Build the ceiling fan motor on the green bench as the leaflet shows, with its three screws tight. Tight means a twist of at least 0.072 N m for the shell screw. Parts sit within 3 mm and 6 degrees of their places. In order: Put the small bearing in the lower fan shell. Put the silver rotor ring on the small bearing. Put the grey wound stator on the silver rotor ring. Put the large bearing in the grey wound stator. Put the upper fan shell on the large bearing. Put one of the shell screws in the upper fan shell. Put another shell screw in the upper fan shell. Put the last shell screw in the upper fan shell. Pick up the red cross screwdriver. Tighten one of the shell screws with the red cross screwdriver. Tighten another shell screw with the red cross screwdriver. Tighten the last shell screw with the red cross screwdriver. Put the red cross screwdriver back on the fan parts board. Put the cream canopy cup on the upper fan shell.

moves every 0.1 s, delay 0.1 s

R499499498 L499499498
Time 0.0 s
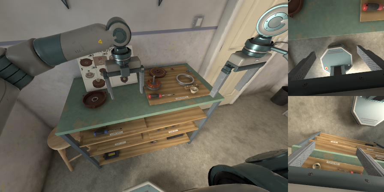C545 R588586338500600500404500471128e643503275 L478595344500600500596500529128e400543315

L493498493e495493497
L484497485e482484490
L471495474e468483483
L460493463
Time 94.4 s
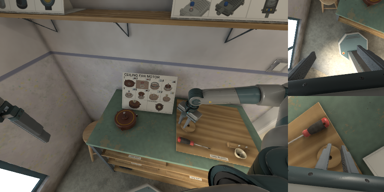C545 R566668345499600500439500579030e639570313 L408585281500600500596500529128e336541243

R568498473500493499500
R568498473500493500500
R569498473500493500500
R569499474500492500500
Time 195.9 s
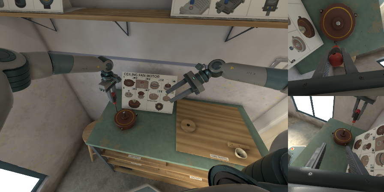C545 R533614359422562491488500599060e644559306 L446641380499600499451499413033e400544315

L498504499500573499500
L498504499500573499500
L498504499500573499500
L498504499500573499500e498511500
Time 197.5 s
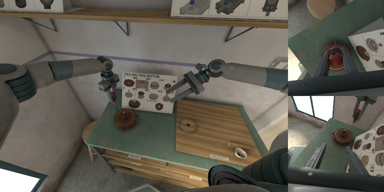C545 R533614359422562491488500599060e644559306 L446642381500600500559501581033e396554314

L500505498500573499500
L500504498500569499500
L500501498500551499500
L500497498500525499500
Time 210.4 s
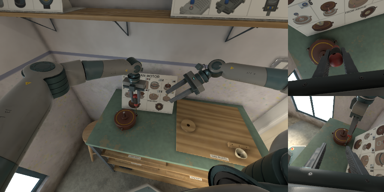C545 R533614359422562490488500599060e644559305 L484641374500600499598500478033e420556321

L499497498501431500500
L498498498501429500500
L498499498501428500500
L497499499500428500500
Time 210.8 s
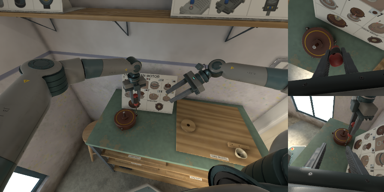C545 R533614359422562491488500599060e644558305 L484640374500600500586500552033e420554321

L498499499500428500500e505494500
L498498498500429500500
L499498497501429500500
L499498497501429500500
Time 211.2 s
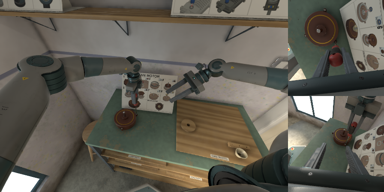C545 R533613359422562491488500599060e644558305 L484639374500600500521500598033e420551321

L499499497501428500500
L498499497501428500500
L499499497501428500500
L500499497501428500500
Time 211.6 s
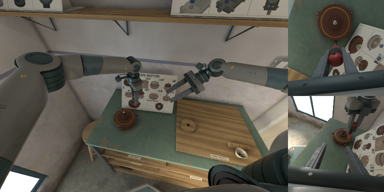C545 R533613359422562491488500599060e644558305 L483639374499600500444499583033e421549321

L500499497500428500500e508493501
L500499497500428500500
L500498497501428500500
L500499498501429500500
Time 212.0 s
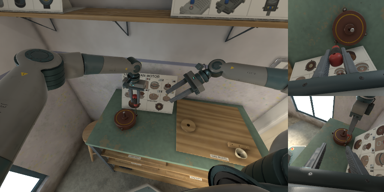C545 R533614359422562491488500599060e644558305 L484640373499600500400499505033e422546321

L500498498501429500500
L500498498500428500500
L501498499500428500500
L501498499500428500500e512490500
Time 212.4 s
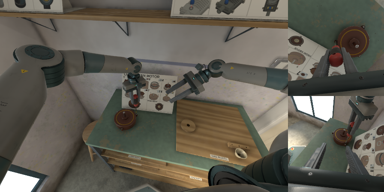C545 R533614359422562491488500599060e644558305 L484640373499600500421499439033e423544321

L500499499501432500500
L500502499501451500500
L500505498500473500500
L499506498500490500500
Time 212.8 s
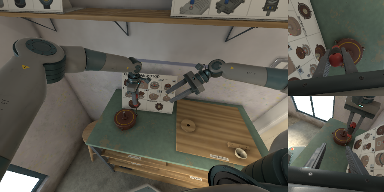C545 R533614359422562491488500599060e644558305 L484641374499600500478500402033e426540320

hold
hold
hold
L499503498499523500500
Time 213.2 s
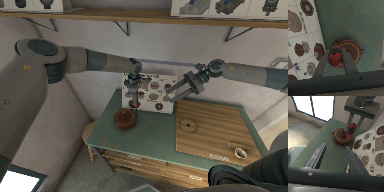C545 R533614359422562491488500599060e644558306 L484641374499600500483500401033e427540321

L499503498499546500500
L498503498499564500500
L498503498499570499500
L497504498500572499500
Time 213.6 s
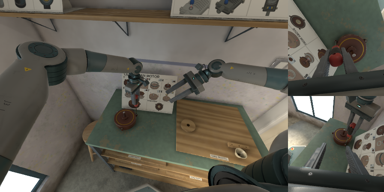C545 R533614359422562491488500599060e644558306 L484641374498600500440499420033e426542321

L497504498500573499500
L498504498500573499500
L498504499499573500500
L498504499499573500500
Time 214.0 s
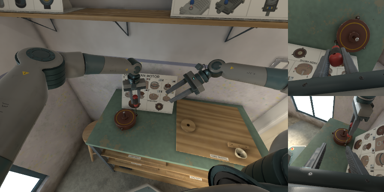C545 R533614359422562491488500599060e644558306 L484641374499600500401499489033e423546321

L498504500499573499500
L498504500499573499500
L498504500500573499500e497511500
L499504499500573499500
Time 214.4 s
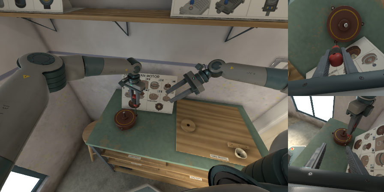C545 R533614359422562491488500599060e644558306 L483641374499600500424499564033e422549321

L500504499500573499500
L500504500500573500500
L500504500500573500500
L500504500499573499500
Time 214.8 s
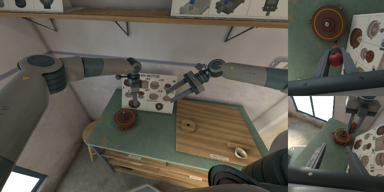C545 R533614359422562491488500599060e644558306 L484641375499600500494500600033e421551321

L500504499500573499500
L501504499500573499500
L501504498500573499500
L501504498500573500500
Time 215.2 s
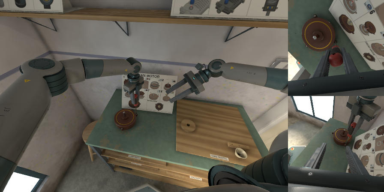C545 R533614359422562491488500599060e644558306 L484641375500600500569500573033e420553321

L501504498500573500500e503507501
L501504498500573500500e503507501
L501503498499569499500e503506501
L500500498499550499500
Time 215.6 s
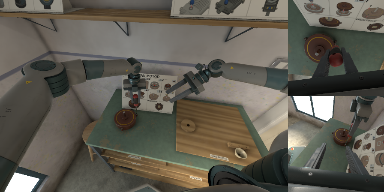C545 R533614359422562491488500599060e644558306 L484641375499600500600501500033e421555321

L500497498500525499500
L500496498500489499500
L499496498501460499500
L499496498501440500500
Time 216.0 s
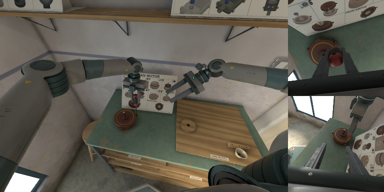C545 R533614359422562490488500599060e644558305 L484641374500600499598500479033e421555321

L498497498501432500500
L498498499500429500500
L498499499500429500500
L498499499500428499500
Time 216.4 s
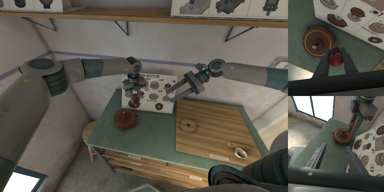C545 R533614359422562491488500599060e644558305 L484640374500600500586500552033e420553321

L498499498501428500500e503493500
L498498498501428500500
L498498497501429500500
L499499497501429500500
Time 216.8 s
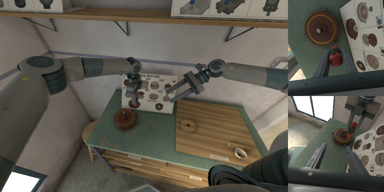C545 R533614359422562491488500599060e644558305 L484640374500600500521500598033e420552321

L499499497500428500500
L498499497500428500500
L499499498501428500500
L499498497501428500500e505492500
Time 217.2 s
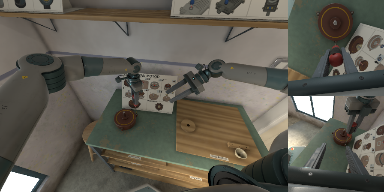C545 R533614359422562491488500599060e644558305 L483641374499600500444500583033e421550321

L500498497501428500500
L500498497500428500500
L501499497500429500500
L500499498501429500500
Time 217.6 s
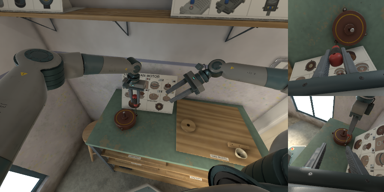C545 R533614359422562491488500599060e644558305 L484640373499600500401499515033e422546321

L500499498501428500500e510491501
L500499498501428500500
L501498499500428500500
L501498499500428500500
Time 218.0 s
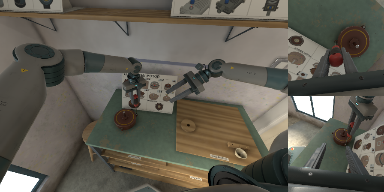C545 R533614359422562491488500599060e644558305 L484640373499600500421499439033e424543320

L501499499500432500500
L500503499500451500500
L499505498500473500500
L499506498
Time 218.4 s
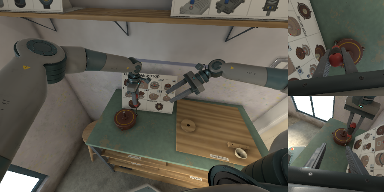C545 R533614359422562491488500599060e644558305 L484641374499600499478499402033e426540320

hold
hold
hold
L499504498500523500500
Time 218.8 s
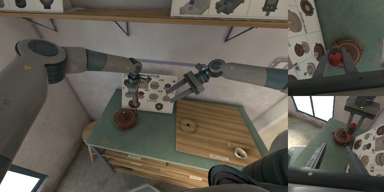C545 R533614359422562491488500599060e644558306 L484641374499600500483499401033e427540321

L499504497500546500500
L498504497500564500500
L498504498499570499500
L497504498499572499500
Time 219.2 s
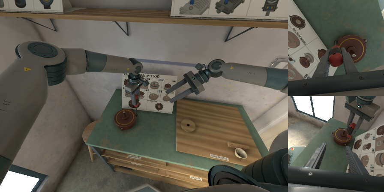C545 R533614359422562491488500599060e644558306 L484641374499600500440499420033e426542321

L497504499499573499500
L498504498500573499500e496512501
L498504499500573499500
L498504499500573500500
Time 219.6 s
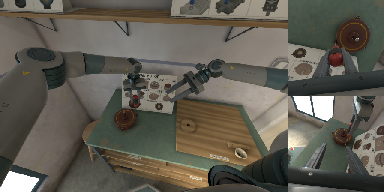C545 R533614359422562491488500599060e644558306 L484641374499600500401499488033e423545321

L499504499500573500500
L499504500500573499500
L499504500499573499500
L499504500499573499500
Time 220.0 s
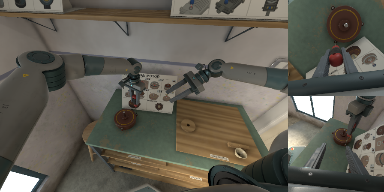C545 R533614359422562491488500599060e644558306 L483641374499600500423499564033e422548321

L499504500500573499500
L500504500500573499500
L500504500500573499500
L501504499500573499500
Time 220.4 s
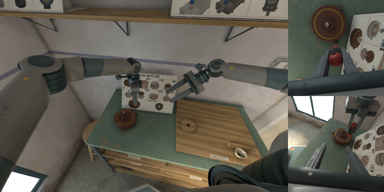C545 R533614359422562491488500599060e644558306 L483641375499600500494500600033e421551321

L501504499500573499500
L501504499500573499500e502509501
L501504499499573499500
L501504498499573499500
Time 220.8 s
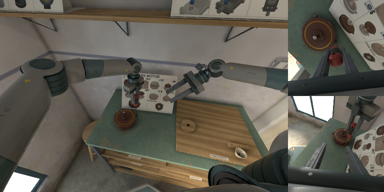C545 R533614359422562491488500599060e644559306 L484641375500600500568500573033e421554321

L501504498500574499500
L501504497500574499500
L501503497500570499500
L501500497500550499500
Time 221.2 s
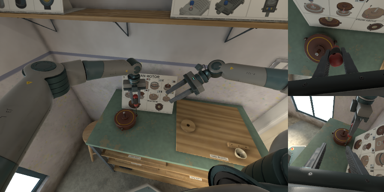C545 R533615359422562491488500599060e644559306 L484642375500600500600500500033e421555321

L500497498500525500500
L500496498500489500500
L499496499500460499500
L499496499500440499500e503495500
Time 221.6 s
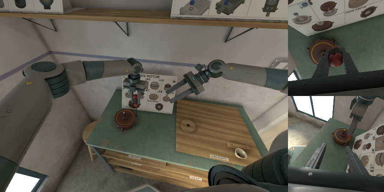C545 R533615359422562490488500599060e644558305 L484642374499600500598501479033e420556321

L498497498501432499500
L498498498501429500500
L498499498500428500500
L498499499500428500500
